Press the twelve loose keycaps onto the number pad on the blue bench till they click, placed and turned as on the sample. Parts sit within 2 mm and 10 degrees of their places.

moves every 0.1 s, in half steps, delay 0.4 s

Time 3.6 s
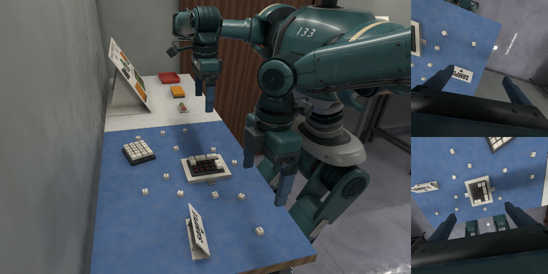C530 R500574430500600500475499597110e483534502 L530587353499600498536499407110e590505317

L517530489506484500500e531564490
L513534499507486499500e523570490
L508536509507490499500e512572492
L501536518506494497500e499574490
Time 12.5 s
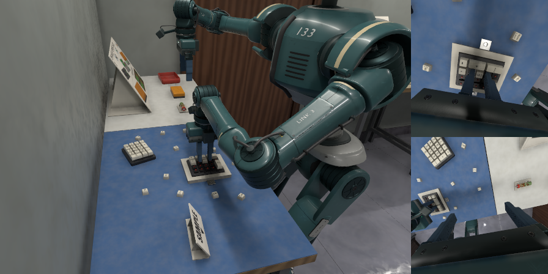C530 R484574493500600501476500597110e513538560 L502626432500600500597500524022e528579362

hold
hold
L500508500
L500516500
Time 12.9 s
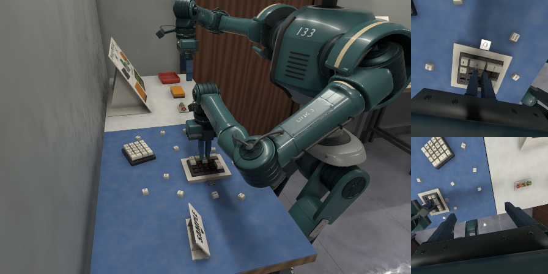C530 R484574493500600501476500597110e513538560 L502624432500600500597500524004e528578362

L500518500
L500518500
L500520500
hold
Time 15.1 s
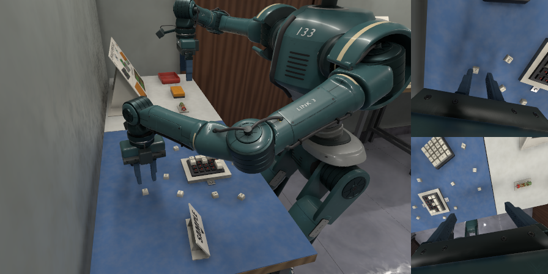C530 R484574493500600501476499597110e512538560 L460626401501600500593499536030e523567361

hold
hold
hold
hold
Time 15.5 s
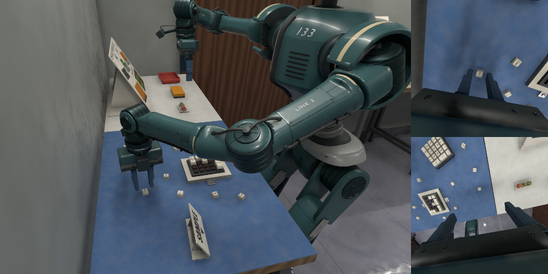C530 R484574493500600501476500597110e512538560 L459629401500600500593500537030e523569362

L503504497500502500500
L504508493500504500500
L504514493500504500500
L501518499
L500520500
L500520500500500500494
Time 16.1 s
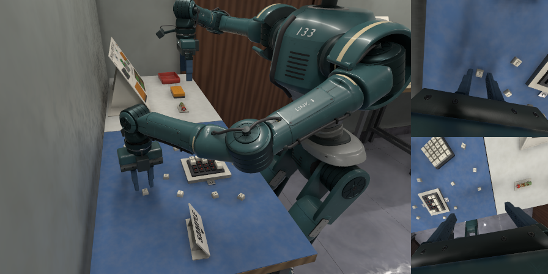C530 R484574493500600501476500597110e513538560 L459630401500600500593500536030e523569362

L500514500
hold
hold
L501508501501500499489
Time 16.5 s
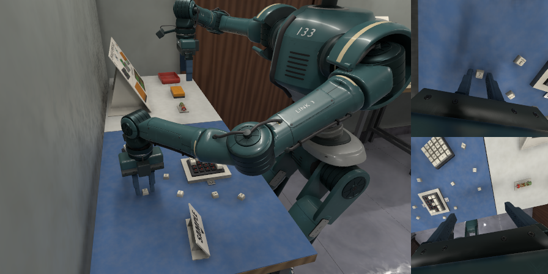C530 R484574493500600501476500597110e513538560 L459633400500600500594500535030e524570362

hold
hold
hold
L504504502500496500494
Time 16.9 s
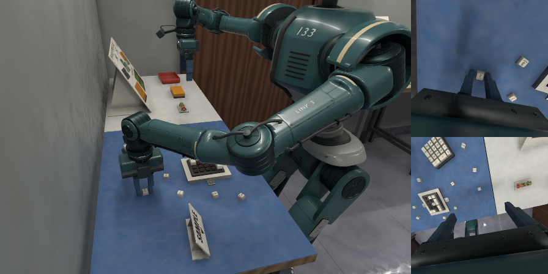C530 R484574493500600501476500597110e513538560 L459634400500600500594501535024e524570362

L507486502501478499500
L514464506500456497500
L535446520499436499500
L562448535499422499500
L583466545500414497500e528532480
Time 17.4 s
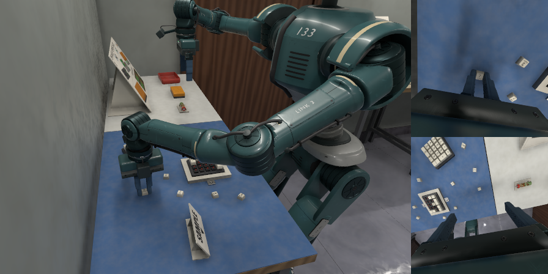C530 R484574493500600501476500597110e513538560 L459634400499600500593501536017e524570362

L594482552500412497500e530544491
L600494555499412499500e531548501
L599498553499414499500e524538502
Re503494503 L587500550500424497500e511514498
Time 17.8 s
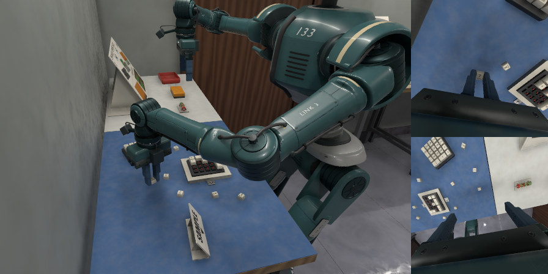C530 R484574493500600500476500597110e513538560 L465626403499600500575501567017e526571357

L572500542500436497500e497492494
L551500529500456497500e492484494
L532502517500474497500e496494498
L512500508501486499500
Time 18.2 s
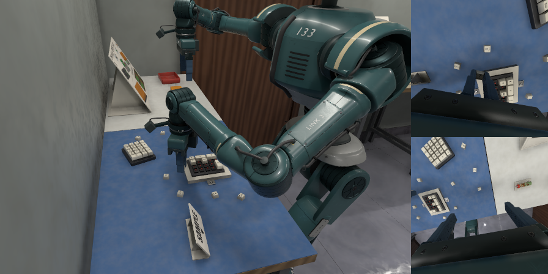C530 R484574493500600500476500597110e512538560 L487622415499600500511500599017e532580356

hold
L500500500500500500500
hold
hold
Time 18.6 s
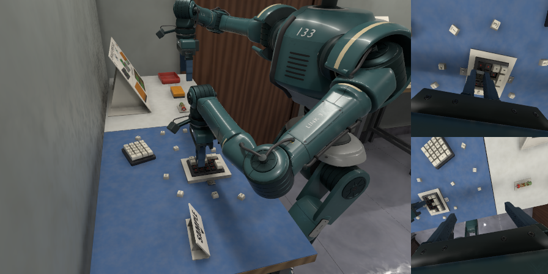C530 R484574493500600501476500597110e513538560 L499622422500600500476500597017e532578355

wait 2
L501512499
L503522497500502500500
L503524497
L500518500
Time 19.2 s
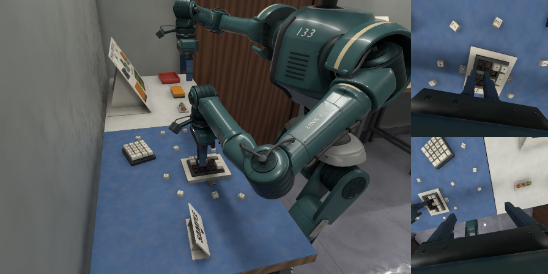C530 R484574493500600501476500597110e513537560 L500622422500600500474500597017e532579355

L500512500
L500506500500500500510
L500502500500500500505
L500498500
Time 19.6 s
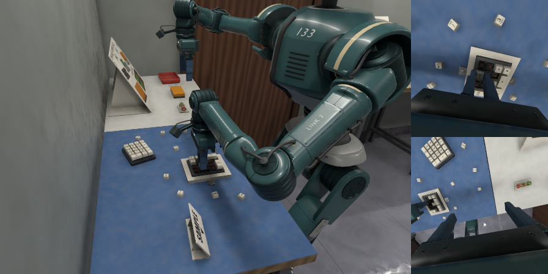C530 R484574493500600501476500597110e513537560 L500626422500600500475500597017e533580354

L500488500
L500480500
L500484500
L497494500500500500478
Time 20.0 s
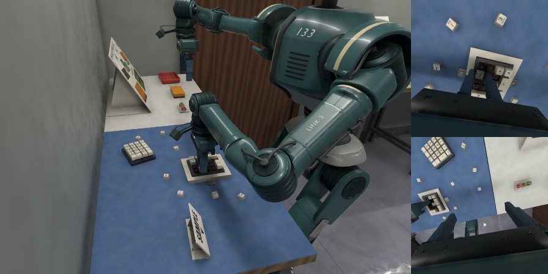C530 R484574493500600501476500597110e513537560 L500628422500600500475500597022e533580354

L497498500
hold
hold
L500502500
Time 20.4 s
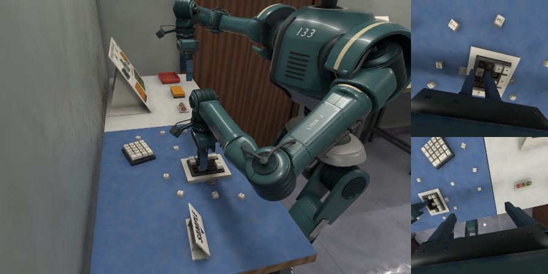C530 R484574493500600501476500597110e513537560 L500625422500600500475500597022e533579354

L500508500
L500516500
L500518500
L500520500
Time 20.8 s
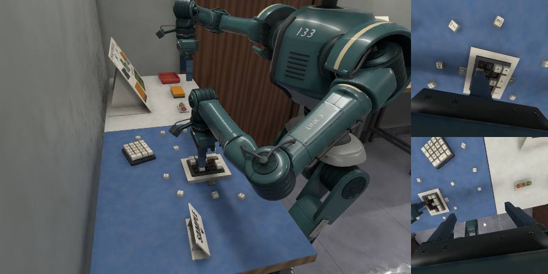C530 R484574493500600501476500597110e513537560 L500625422500600500475500597000e533579354

L500522500
hold
L500520500499500499500
hold
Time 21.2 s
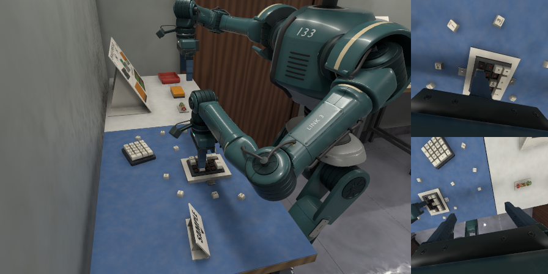C530 R484574493500600501476500597110e513537560 L500626422500600501475499597000e533580354

L500516500
L500500500
L502482496
L511474476500498500500
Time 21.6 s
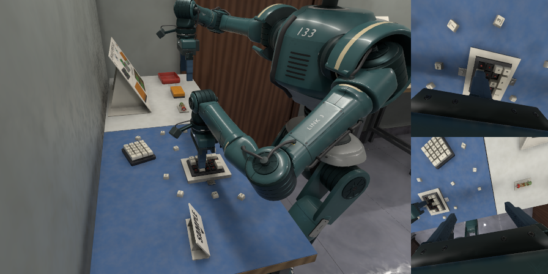C530 R484574493500600501476499597110e513537560 L500626422500600500476500597000e533580355

L523478448501496501530
L537492419500494500500
L545504401500492500500
L538522415500492500500
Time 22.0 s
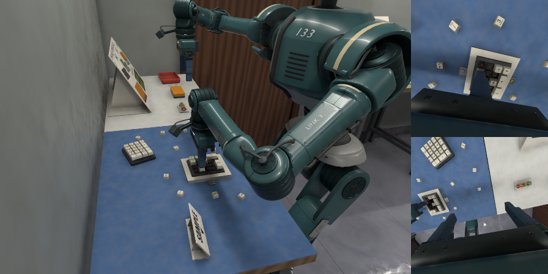C530 R484575493500600501476500597110e513538560 L500624421500600500475500597000e532579355

L526538443500494500500
L512536472499496499500
L505526490
L499514499500498500500
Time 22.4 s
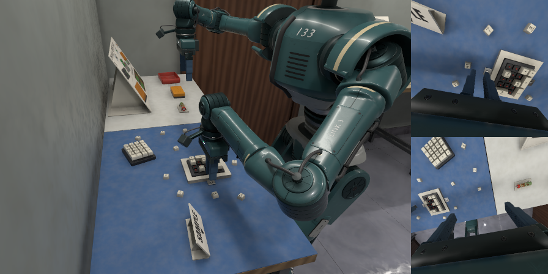C530 R484574493500600500476500597110e513537560 L508623403500600500470500595023e542577340

hold
L500500500
hold
hold
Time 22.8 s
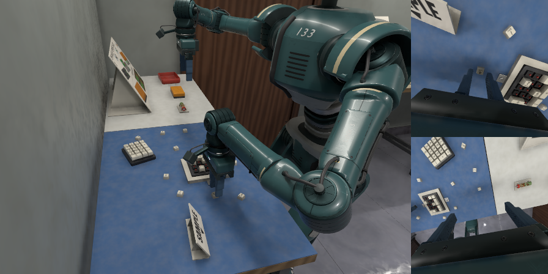C530 R484574493500600500476500597110e513537560 L510630398500600500468500595030e550578334

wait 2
L497510503
L496522504
L497524503
L500520500500502500494
L500512500
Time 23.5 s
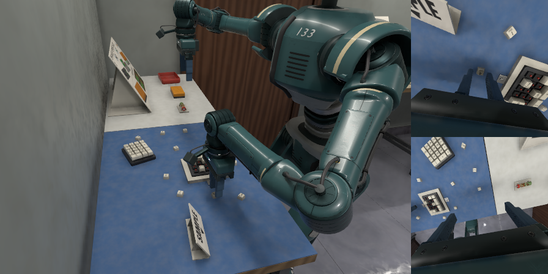C530 R484574493500600501476500597110e513537560 L510630398500600500467500595030e550578334

L500506500500500500484
hold
hold
hold
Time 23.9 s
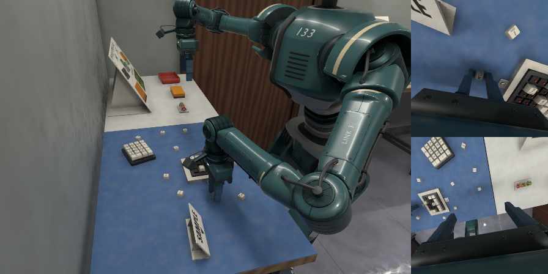C530 R484574493500600501476500597110e513537560 L510634398500600500468500595025e551580335

L500502503500504500494
L500496503500528500500
L500486503500558500500
L500476503501586501500
L498470507501604501500
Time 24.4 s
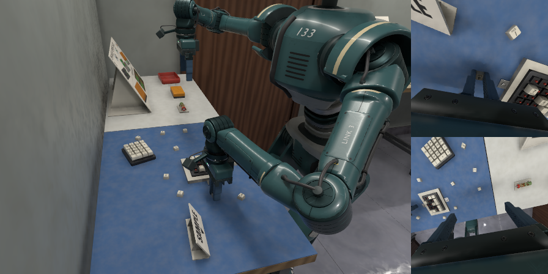C530 R484574493500600501476500597110e513537560 L510634398500600500468500595017e551580335

L497470514500612500500
L495472521500612500500
L493476528501614499500
L493482534501614499500
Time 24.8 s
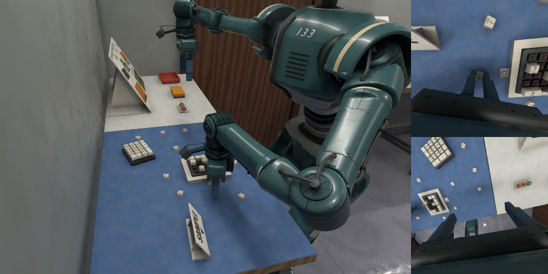C530 R484574493500600501476500597110e513538560 L510631399499600500517500599017e549576334

L492486538500614500500
L490490539501614501500
L491492541501614501500
L491494541501614501500
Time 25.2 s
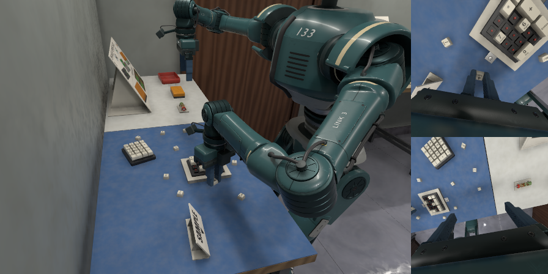C530 R484574493500600501476499597110e513537560 L509625404500600500585500552017e542570335

L490494542501614501500
L491496541500610500500
L493498537500598500500
L493500531501584501500
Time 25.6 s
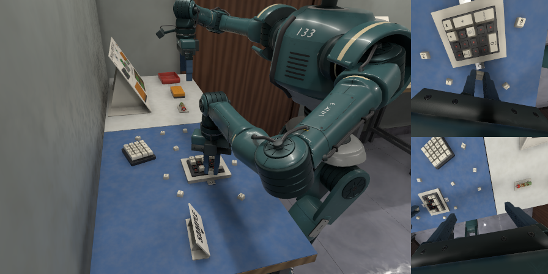C530 R484574493500600501476499597110e513537560 L507623412500600500596500470017e533565341

L495500521501558501500
L497500511500534500500
L498500504500516500500
L499500501500506500500
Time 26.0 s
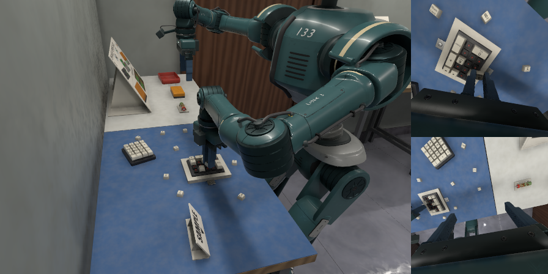C530 R484574493500600501476499597110e513537560 L505623421500600500548500412017e526561348

hold
hold
hold
hold
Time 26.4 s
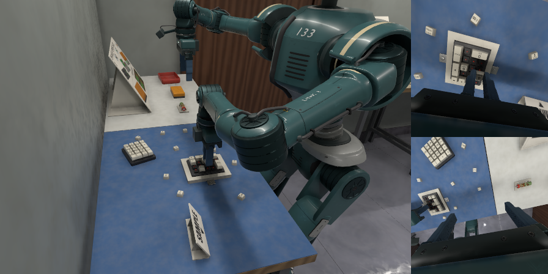C530 R484574493500600501476500597110e513537560 L504623423500600500526500403017e524559351

hold
L501510499500502500500
L503522500
L500524500500502500500
L500518500
L501512501
L500506500500500500510
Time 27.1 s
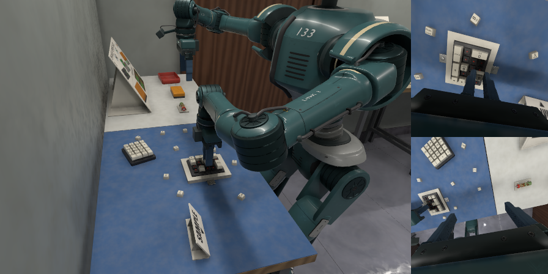C530 R484574493500600501476500597110e513537560 L504623423500600500525500403017e524560351

L500502500500500500504
L500500500
hold
L500498500
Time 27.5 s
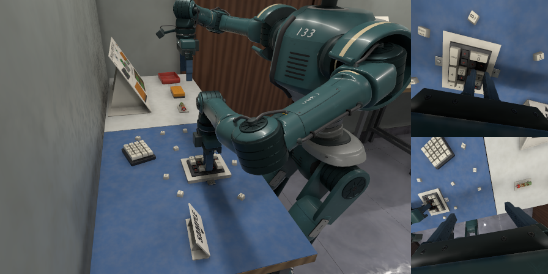C530 R484574493500600501476500597110e513537560 L505627423500600500524500403017e525562351

L500488500
L500480500
L500484500
L500494500500500500479
hold
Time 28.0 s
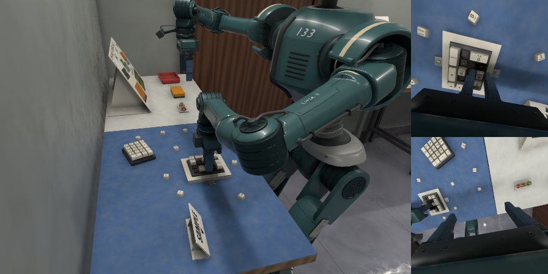C530 R484574493500600501476500597110e513537560 L505628423500600500524500403021e525562351

hold
hold
hold
hold
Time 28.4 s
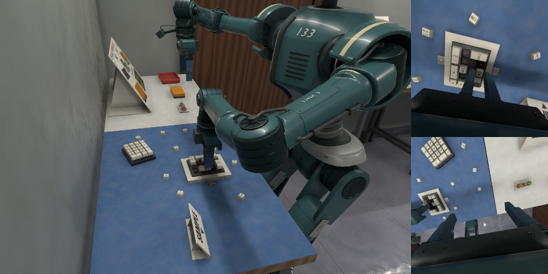C530 R484574493500600501476500597110e513537560 L505625423500600500524500403021e524560351

hold
L500506500
L500514500
L500518500
L501520501
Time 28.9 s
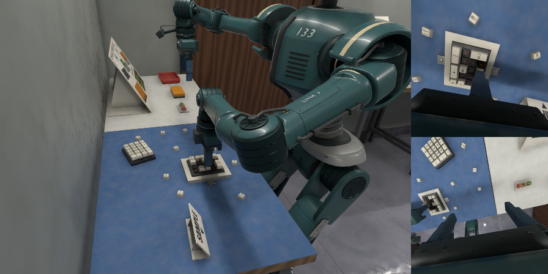C530 R484574493500600501476500597110e513537560 L505625423500600500524500403000e524560351

hold
L500520500
hold
hold
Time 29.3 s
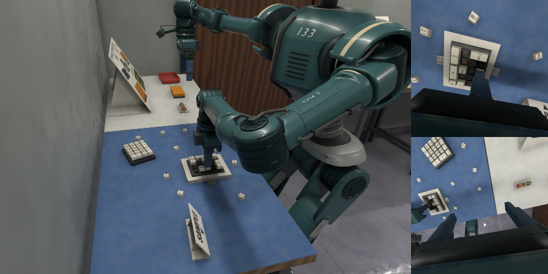C530 R484574493500600501476500597110e513537560 L504626423499600500524500403000e525561351

L500500500
L503482497501498499500
L518474484500488500500
L535478464500476500530
L555490438500464500500
L569498422500456500500
